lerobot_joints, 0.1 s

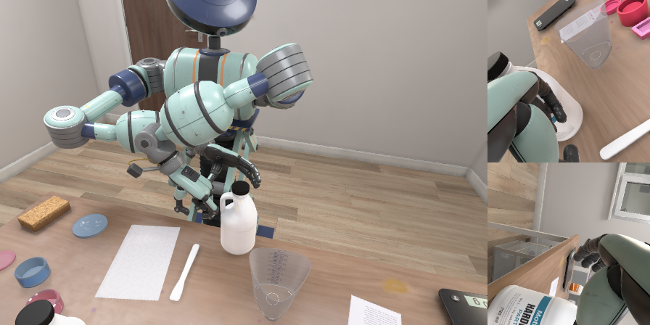R joints 81 17 -101 136 10 -55 5, 347 151 875, 77 40 -50, -46 89 0, 96, tips 15 -23 117, 21 116 118, 4 117 120, -13 117 115. L joints 117 9 -123 101 -74 95 -10, 470 91 863, 0 -2 -100, 1 -100 2, 18, tips 16 -24 106, 17 -70 107, 6 -44 74, -10 -40 66. Torso joints 284. Camera 943 304 1348, -83 -17 -53, -23 97 5
{"right_j1.pos": 81.0, "right_j2.pos": 16.9, "right_j3.pos": -101.4, "right_j4.pos": 136.3, "right_j5.pos": 10.0, "right_j6.pos": -54.7, "right_j7.pos": 5.3, "right_grip.pos": 100, "right_thumb_x.pos": 15.4, "right_thumb_y.pos": -22.9, "right_thumb_z.pos": 116.9, "right_index_x.pos": 21.0, "right_index_y.pos": 116.4, "right_index_z.pos": 117.6, "right_middle_x.pos": 4.4, "right_middle_y.pos": 117.1, "right_middle_z.pos": 119.6, "right_ring_x.pos": -12.7, "right_ring_y.pos": 117.5, "right_ring_z.pos": 115.5, "left_j1.pos": 116.5, "left_j2.pos": 9.1, "left_j3.pos": -122.6, "left_j4.pos": 101.3, "left_j5.pos": -73.7, "left_j6.pos": 95.0, "left_j7.pos": -9.7, "left_grip.pos": 19, "left_thumb_x.pos": 16.3, "left_thumb_y.pos": -24.0, "left_thumb_z.pos": 106.5, "left_index_x.pos": 17.0, "left_index_y.pos": -69.9, "left_index_z.pos": 107.3, "left_middle_x.pos": 6.2, "left_middle_y.pos": -43.7, "left_middle_z.pos": 74.3, "left_ring_x.pos": -9.9, "left_ring_y.pos": -39.7, "left_ring_z.pos": 65.7, "t1.pos": 283.9}

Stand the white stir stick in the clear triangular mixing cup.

{"right_j1.pos": 81.0, "right_j2.pos": 16.9, "right_j3.pos": -101.4, "right_j4.pos": 136.3, "right_j5.pos": 10.0, "right_j6.pos": -54.7, "right_j7.pos": 5.3, "right_grip.pos": 100, "right_thumb_x.pos": 15.9, "right_thumb_y.pos": -22.8, "right_thumb_z.pos": 116.8, "right_index_x.pos": 21.1, "right_index_y.pos": 116.4, "right_index_z.pos": 117.5, "right_middle_x.pos": 4.4, "right_middle_y.pos": 117.2, "right_middle_z.pos": 119.5, "right_ring_x.pos": -12.7, "right_ring_y.pos": 116.9, "right_ring_z.pos": 115.9, "left_j1.pos": 109.3, "left_j2.pos": 8.2, "left_j3.pos": -122.3, "left_j4.pos": 99.4, "left_j5.pos": -78.3, "left_j6.pos": 94.4, "left_j7.pos": -5.9, "left_grip.pos": 19, "left_thumb_x.pos": 16.3, "left_thumb_y.pos": -23.7, "left_thumb_z.pos": 106.5, "left_index_x.pos": 16.9, "left_index_y.pos": -70.3, "left_index_z.pos": 107.5, "left_middle_x.pos": 6.3, "left_middle_y.pos": -43.7, "left_middle_z.pos": 74.6, "left_ring_x.pos": -10.0, "left_ring_y.pos": -39.6, "left_ring_z.pos": 66.0, "t1.pos": 283.7}
